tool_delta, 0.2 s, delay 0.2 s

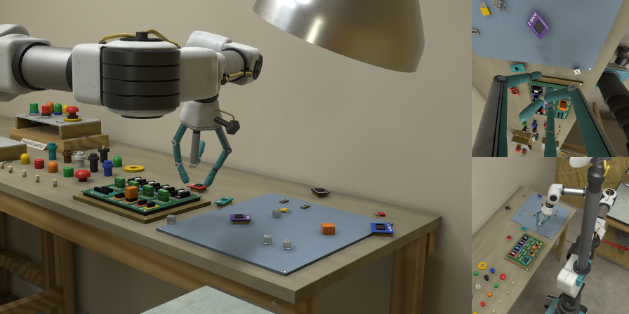R -82 342 1273, -10 94 32, -93 2 -37, 50, tips 0 -28 200, -38 -22 123, -19 11 200. Base. Camera 418, 0 22 98, 100 -2 0

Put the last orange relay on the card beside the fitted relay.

R587397471515472487501i500500500m500500501 B500500500
